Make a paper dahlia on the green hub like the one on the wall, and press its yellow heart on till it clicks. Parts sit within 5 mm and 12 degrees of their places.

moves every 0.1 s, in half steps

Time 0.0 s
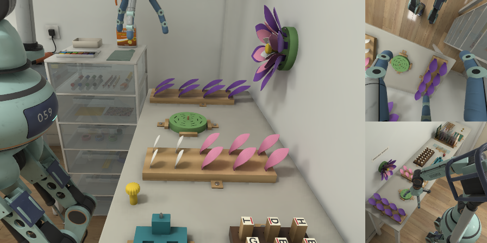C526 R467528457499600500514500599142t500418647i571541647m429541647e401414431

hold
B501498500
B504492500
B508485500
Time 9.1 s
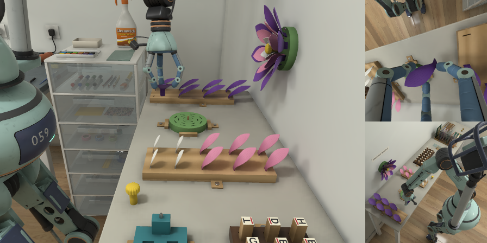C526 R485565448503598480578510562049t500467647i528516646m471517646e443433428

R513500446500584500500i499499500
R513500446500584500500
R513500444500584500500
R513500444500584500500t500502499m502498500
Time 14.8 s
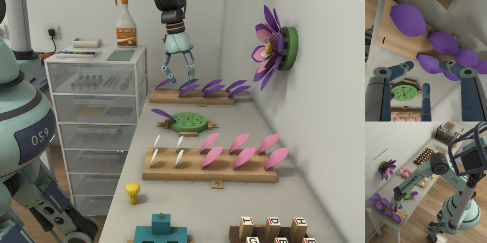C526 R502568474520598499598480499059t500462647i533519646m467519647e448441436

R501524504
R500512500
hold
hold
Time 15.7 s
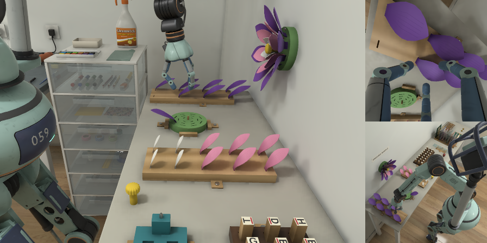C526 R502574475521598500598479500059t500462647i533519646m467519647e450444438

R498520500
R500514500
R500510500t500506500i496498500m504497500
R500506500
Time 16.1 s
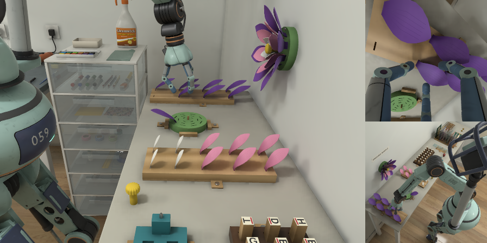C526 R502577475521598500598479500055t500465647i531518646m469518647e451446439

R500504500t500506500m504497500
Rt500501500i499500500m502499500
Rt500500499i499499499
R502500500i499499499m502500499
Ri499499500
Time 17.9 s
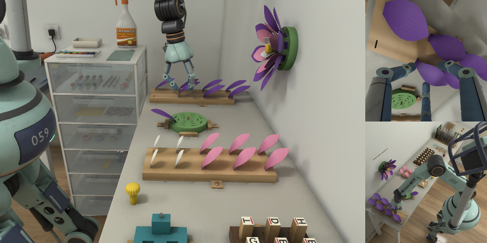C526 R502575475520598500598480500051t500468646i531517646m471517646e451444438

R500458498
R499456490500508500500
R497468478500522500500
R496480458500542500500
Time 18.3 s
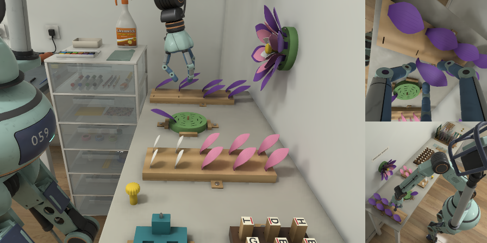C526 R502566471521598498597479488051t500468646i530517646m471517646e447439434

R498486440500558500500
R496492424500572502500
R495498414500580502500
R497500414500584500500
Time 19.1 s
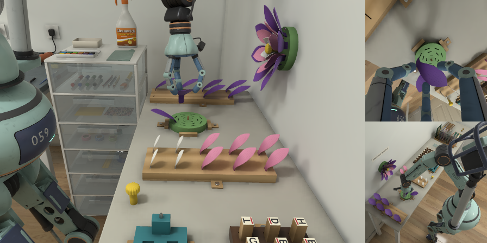C526 R500565434505598481522480405051t500468646i530517646m471517646e449435421

R497502414500582500500t500501500
R497504420500574500500
R497506432500564502500
R498510452498546502500m501499500
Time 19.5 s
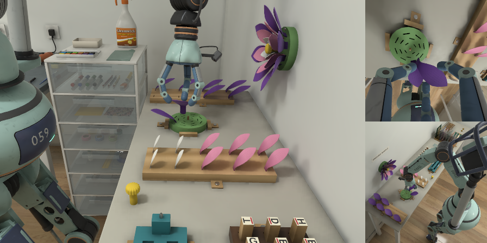C526 R499566417493598481468480407050t500469646i530517646m471517646e452436412

R498518472498528500500i498500500
R500526488
R499530496500502500500
R500520500
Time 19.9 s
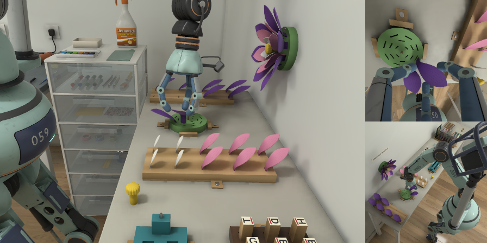C526 R498571415492598482463480409049t500469646i530517647m471516646e455438412

hold
hold
hold
hold
R498502500502498500500
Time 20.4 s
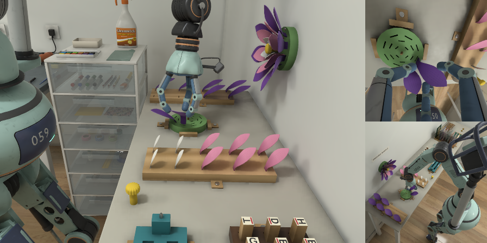C526 R498571415492598482463480409049t500469646i529517647m471516646e455439412

R498504502
R498504502502498500500
R500506500
R500510500
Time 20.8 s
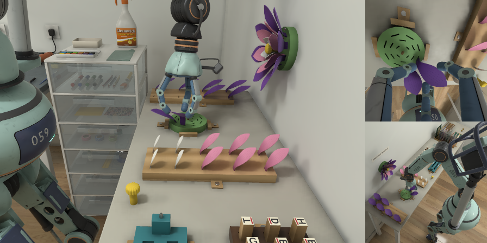C526 R498572416493598483464481408049t500469646i529517647m471516646e456439412

R500512500
R500512500
R500512500
R500512500
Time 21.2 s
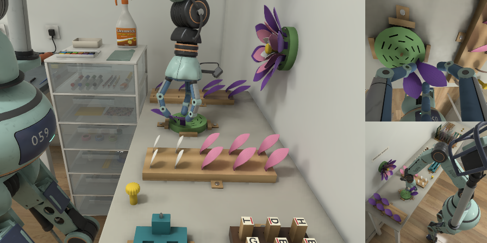C526 R498575416493598483464481408049t500469646i529517647m471516646e457440412

R500510500
R500506500
hold
hold
hold
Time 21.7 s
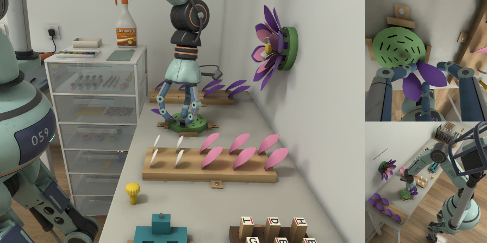C526 R498576416493598483464481408049t500469646i529517647m471516646e458441412

hold
Rt500499501i500500499m500501500
Rt500496501i502501500m498502500
Rt500494500i503502500m497503500
Rm497502500
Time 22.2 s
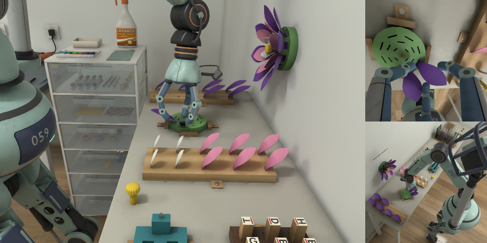C526 R498576416493598483464481408056t500464647i531518646m469518647e458441412

Rt500497500
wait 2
R500498500
R500480500
R500462500
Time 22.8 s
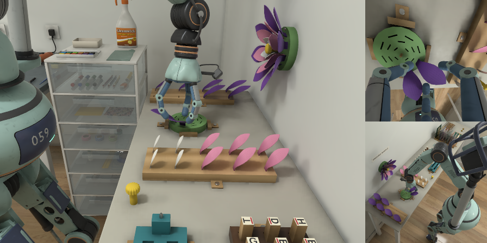C526 R498575416493598483464481408059t500463647i532519646m468519647e457440412

R503460506500494500500
R506466515500486500500
R515476534500470500500
R523486551498452500500
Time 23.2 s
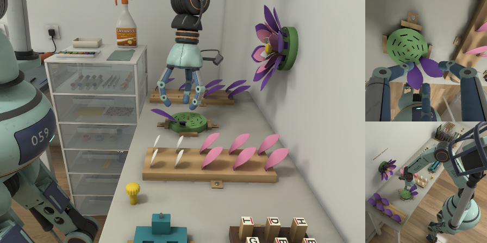C526 R500567419495598482476482405059t500463647i532519646m468519647e453436413

R529494569498436500500
R533498580500424500500
R536500586500418500500
R538500588500416498500
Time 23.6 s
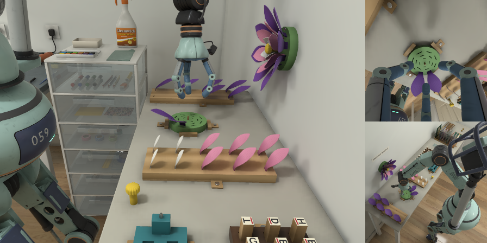C526 R507566436505598481530481407059t500463647i532519646m468519647e453439422

R538500586500418498500
R538500588500418498500
R538500588500416498500
R538500586500416498500
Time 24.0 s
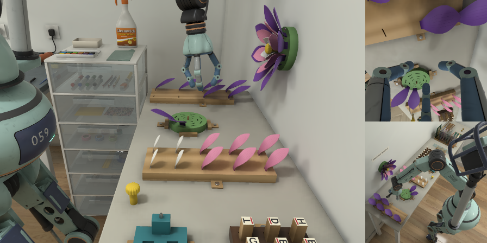C526 R516566456516598487579480442059t500463647i532519646m468519647e454443429

R537500582500422500500
R532502574500428500500
R526506557502442498500
R520510542502458498500
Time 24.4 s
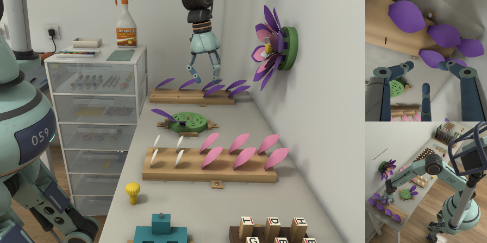C526 R523567472521598497597479490059t500463647i532519646m468519647e456449435

R509520523502478500500
R503526508
R500520500
R500506498500500500500
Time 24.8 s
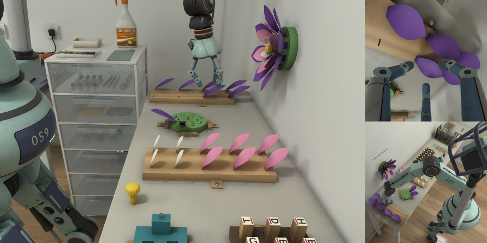C526 R524571475521598500598479500059t500463647i532519646m468519647e458452436

hold
hold
hold
R498512500
R496524501
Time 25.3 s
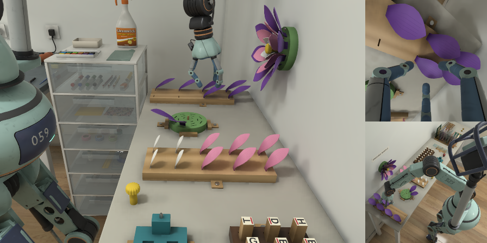C526 R524572475521598500598479500059t500463647i532519646m468519647e459452437

R496526501
R498520500
R500514500
R500510500t500505500i496498500m504498500
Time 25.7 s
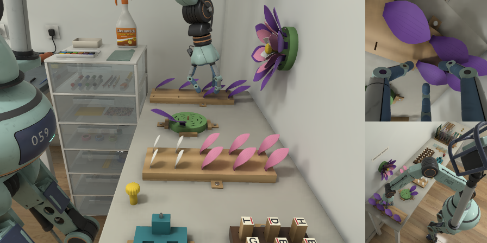C526 R524577475521598500598479500059t500463647i532519646m468519647e460455438

R500506500
R500504500t500505500i496498500m504498500
Rt500501500i499499500m502499500
hold
R502500500
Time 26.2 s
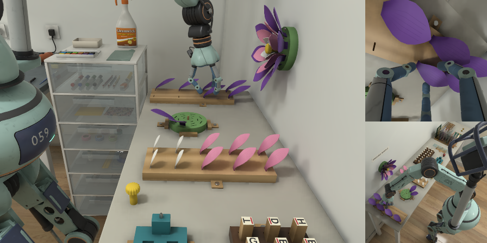C526 R524578475521598500598479500052t500468647i530517647m470517647e460455438

hold
hold
R502500500
hold
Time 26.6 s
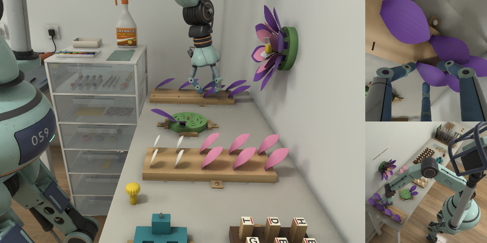C526 R524578475521598500598479500052t500467647i530517647m470517647e460456438

R500496500
R500494500
R500492500
R500490500
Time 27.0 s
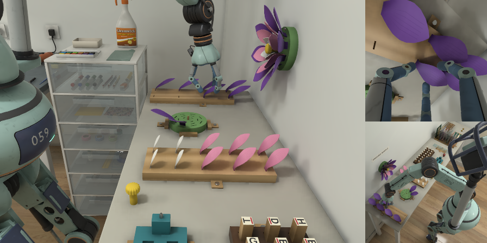C526 R524576475521598500598479500052t500467647i530517647m470517647e460455438

R500488500
hold
hold
hold
